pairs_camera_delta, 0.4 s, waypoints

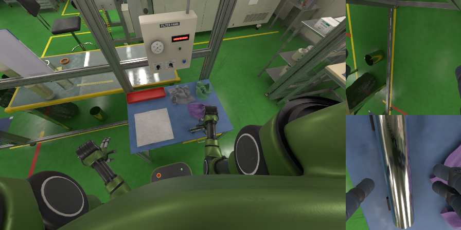R 243 94 967, -6 21 97, -22 -96 20, 72, tips 0 -45 146, 12 44 147, -12 44 147. L -426 234 805, -12 -3 99, 20 98 5, 126, tips 0 75 145, 12 -74 147, -12 -74 147. Base. Camera 1753, 0 -47 -88

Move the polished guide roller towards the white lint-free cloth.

R: position x=-2 y=+12 z=+28 rotation rx=-7.8 ry=+1.4 rz=-0.8 grip=-1 thumb thumb_x=+0 thumb_y=+0 thumb_z=+0 index index_x=+0 index_y=+1 index_z=+0 middle middle_x=+0 middle_y=+1 middle_z=+0 | L: position x=+0 y=+0 z=+0 rotation rx=+0.1 ry=+0.0 rz=+0.0 | base forward=+0 left=+0 turn_left=+0.0
